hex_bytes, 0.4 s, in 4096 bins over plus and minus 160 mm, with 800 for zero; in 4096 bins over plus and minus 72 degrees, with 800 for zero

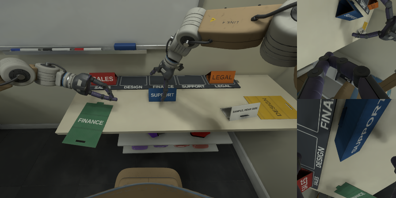R 42 390 411, -31 94 11, 30 21 -93, 126, tips 0 -83 140, 0 84 140. L -150 345 324, 91 41 1, 38 -86 35, 0, tips 0 -23 138, 0 -32 157. Base. Head 0 50. Camera 1238, 0 77 64, 100 0 0

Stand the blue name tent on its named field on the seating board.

83585C74D86396A5D60008007EA7F2800800800800800800800800800FF680080880E8007E8804800800800800800
